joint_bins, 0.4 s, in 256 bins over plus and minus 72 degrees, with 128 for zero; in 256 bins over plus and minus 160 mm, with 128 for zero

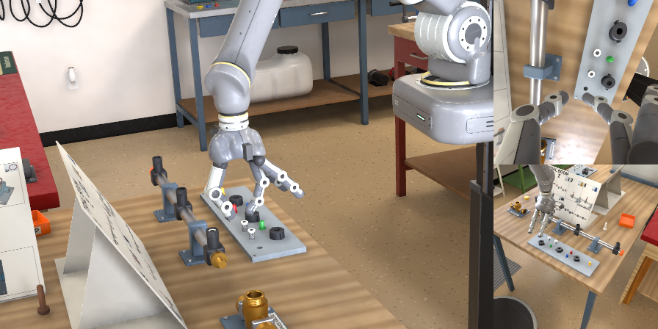R joints -14 38 -21 120 22 31 128, 513 -38 106, 0 0 -100, -97 -25 0, 24, tips 0 -25 176, 30 123 159, 0 22 178, -30 125 157. Torso joints 909. Base. Camera 786 1535 735, -17 -93 -32, -98 21 -7

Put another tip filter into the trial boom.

144 132 137 132 132 117 110 40 128 128 128 128 128 128 128 128 128 128 128 128 128 128 128 128
